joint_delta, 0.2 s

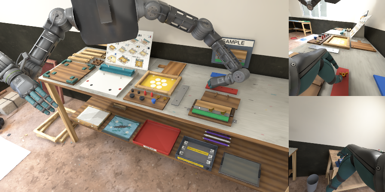R joints 44 36 -16 94 76 -71 1, 630 -201 429, 9 51 -86, 84 43 34, 96, tips 15 -12 123, 21 106 124, 4 106 125, -13 107 122. L joints -2 65 -24 54 97 -106 -114, 160 606 43, -61 4 -79, 10 99 -3, 13, tips 15 -26 124, 15 -66 126, 6 -43 74, -10 -41 66. Torso joints 514. Base. Camera 1230 104 869, -79 3 -62, 11 99 -9

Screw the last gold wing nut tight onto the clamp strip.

L498488495480491511482494t500497500i500505499m500500500r500500499 B500500500
